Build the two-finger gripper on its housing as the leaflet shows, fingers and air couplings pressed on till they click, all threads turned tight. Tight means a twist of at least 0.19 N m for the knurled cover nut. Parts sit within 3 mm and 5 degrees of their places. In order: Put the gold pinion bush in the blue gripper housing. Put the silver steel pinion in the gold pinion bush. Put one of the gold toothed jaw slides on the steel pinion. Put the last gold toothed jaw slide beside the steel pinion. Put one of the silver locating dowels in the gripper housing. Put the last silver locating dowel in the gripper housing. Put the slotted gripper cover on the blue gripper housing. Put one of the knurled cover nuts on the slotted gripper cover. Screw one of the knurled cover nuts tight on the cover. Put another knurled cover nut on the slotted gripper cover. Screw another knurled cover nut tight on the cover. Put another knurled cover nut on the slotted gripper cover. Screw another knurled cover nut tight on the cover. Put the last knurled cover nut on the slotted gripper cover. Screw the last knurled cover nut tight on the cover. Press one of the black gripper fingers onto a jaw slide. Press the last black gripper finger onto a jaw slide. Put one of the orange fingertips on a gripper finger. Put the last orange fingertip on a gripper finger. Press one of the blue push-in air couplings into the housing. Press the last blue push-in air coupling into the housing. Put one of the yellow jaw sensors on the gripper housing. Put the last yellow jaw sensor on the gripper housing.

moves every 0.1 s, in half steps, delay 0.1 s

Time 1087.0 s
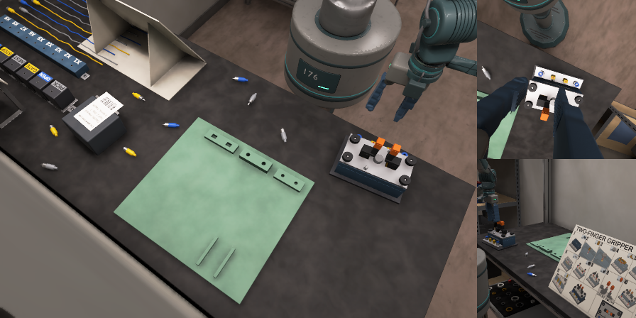C560 R591661373501600497589498454050e583533446

hold
hold
hold
hold
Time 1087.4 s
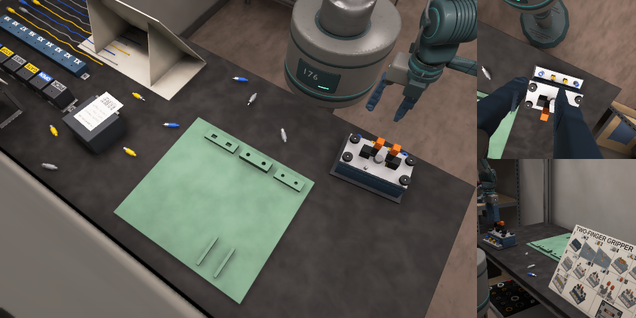C560 R591661373501600497589498454050e583533446

hold
hold
